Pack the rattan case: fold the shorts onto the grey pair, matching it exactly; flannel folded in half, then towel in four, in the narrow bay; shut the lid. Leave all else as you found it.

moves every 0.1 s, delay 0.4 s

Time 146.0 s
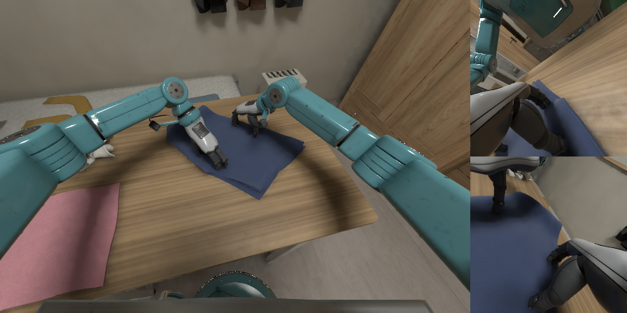C554 R508619364499600501425499566075t515502624i521592625m504591625e572573293 L478620330508600505425502566075t515498625i521408625m504408625e415565293 E500554

Rt501501500 L500504500
R500505500
L500504501
Rt501502500 Lm501500500
Ri501500500 Lt499499499
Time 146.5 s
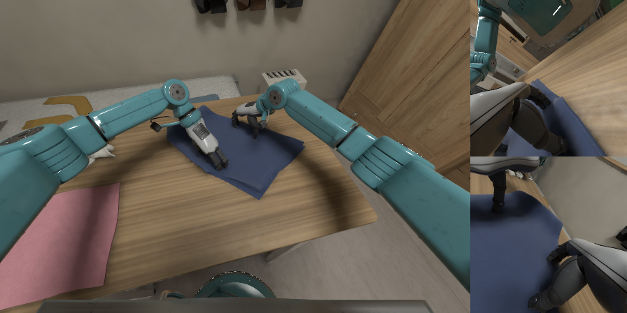C554 R508621364499600501425498566076t515501624i521592625m504591625e571573293 L479621331507600506425502566075t516499625i521408625m504408625e415566293 E500554

hold
hold
Rt502503501m500502500 L500504500m500501500
hold
Lt498498501
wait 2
R500506500499500500500
Rt502503500
R500505500i499500499
hold
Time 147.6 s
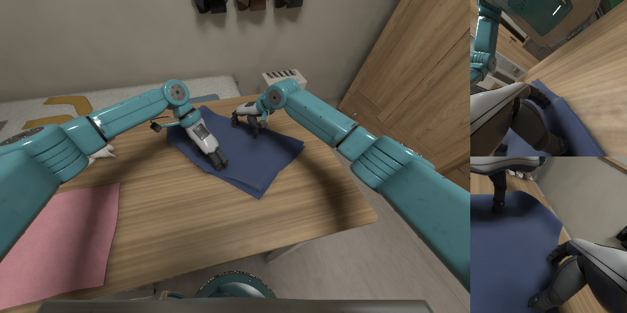C554 R508620365499600501425499566076t515501624i522592625m504592625e571573293 L479621331507600506425502566075t515499624i521408625m504408625e415566293 E500554

Rm501501501
Lm499500500
Rt501503501i500499501
Lt499497500
Rt501504501
Rm500502500
Rt500504500i500495500m500496500 Lt500494500i500505500m501505500
Rm500495500
Lt500494500i500505500m500505500
Rt500504500i500495500m500495500 Lt500494500i500506500m500505500
Rt500505500i500495500m500495500 L500505500t500494500i500506500m500505500
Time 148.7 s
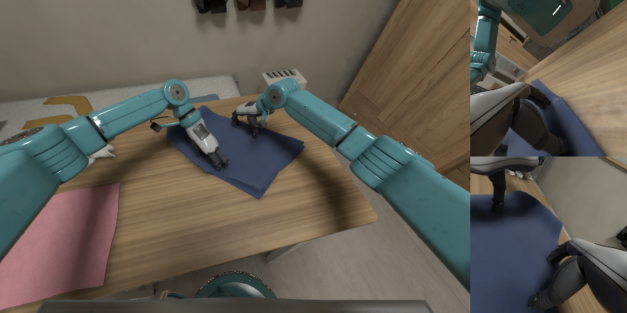C554 R508620365499600501425499566075t515502625i521591625m504592625e571573293 L479621331507600506425502566075t515498624i521408625m504408625e415566293 E500554

R501506499i500495500m500495500 Lt501494500i500506500m500505500
Rt500505500i500495500m500495500 Lt501493500i500506500m500505500
Rt501505500i500495500m500495500 Li500506500m500505500
Rt501506500i500495500m500495500 Lt501493500i500506500m500505500
Ri500495500m500495500 Lm500505500
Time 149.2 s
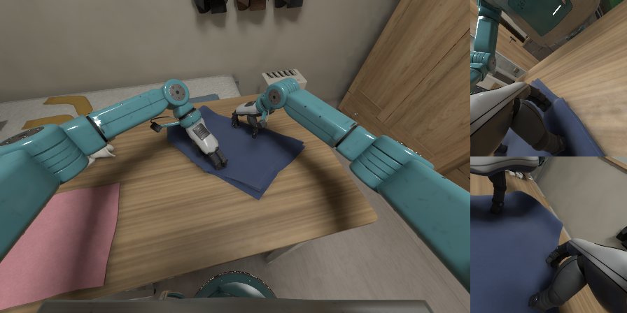C554 R508620365499600501425499566067t515503624i521585625m504586625e571573293 L479621331507600506425502566065t514495624i521413625m504416625e415566293 E500554

Rt500506500i500495500m500495500 Lt501493500i500505500m500505500
R501506500t500507500i500495500m500495500 Li500505500m500505500
Ri500495500m500495500 Lt501494501m500505500
Rt501507500i500495500m500495500 Lt501494501i500505501m500505500
Rt501507500i500495500m500495500 Lm500505500
